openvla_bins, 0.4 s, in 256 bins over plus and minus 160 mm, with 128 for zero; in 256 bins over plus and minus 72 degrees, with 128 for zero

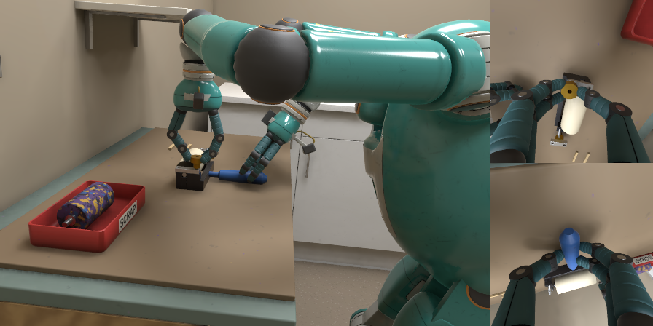R 9 19 896, -60 79 10, -7 7 -99, 18, tips 0 -19 145, 12 19 146, -12 14 144. L -96 -17 824, -6 96 28, -100 -4 -9, 17, tips 0 17 145, 12 -17 146, -12 -17 146. Base. Camera 309, 7 -96 -29

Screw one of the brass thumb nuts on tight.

128 128 128 128 128 128 6 128 128 128 128 128 128 128 128 128 129 128 128 122 213 152 3 128 128 128 128 128 128 128 128 128 128 128 128
